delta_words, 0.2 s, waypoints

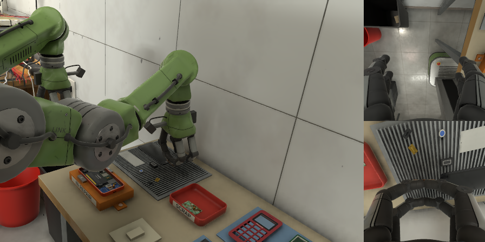R 32 429 718, 9 99 6, -55 0 83, 0, tips 19 -6 130, 18 6 131, -18 5 130, -18 -5 130. L -322 379 818, 0 100 0, 68 0 -73, 126, tips 18 74 147, 18 -74 147, -18 -74 147, -18 74 147. Base. Camera 1205, 4 40 92, 99 -10 0

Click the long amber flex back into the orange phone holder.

R left 55 up 13 near 35t500507495i500488492m500489493r500511493 L right 0 tipaway 0 B500499500
